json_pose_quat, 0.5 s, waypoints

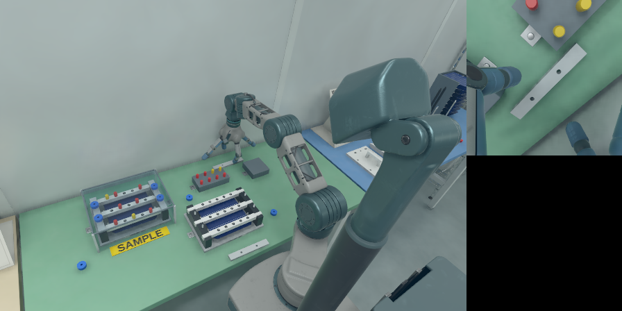R 687 -140 72, 0 0 -100, 100 -5 0, 81, tips 0 -48 158, 124 0 138, 0 52 158, -124 0 138. Base. Camera -150 453 921, 62 -45 -64, -52 -85 10
{"arm": {"position": [0.687, -0.140, 0.072], "rotation": [0.001, 0.726, 0.688, 0.001], "gripper": 0.081, "thumb": [0.000, -0.048, 0.158], "index": [0.124, 0.000, 0.138], "middle": [0.000, 0.052, 0.158], "ring": [-0.124, 0.000, 0.138]}, "base": [0.000, 0.000, 0.000]}

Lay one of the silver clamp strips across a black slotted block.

{"arm": {"position": [0.691, -0.141, 0.040], "rotation": [0.001, 0.705, 0.709, 0.000], "gripper": 0.037, "thumb": [0.000, -0.025, 0.158], "middle": [0.000, 0.029, 0.158], "ring": [-0.124, 0.000, 0.139]}, "base": [0.000, 0.000, 0.001]}
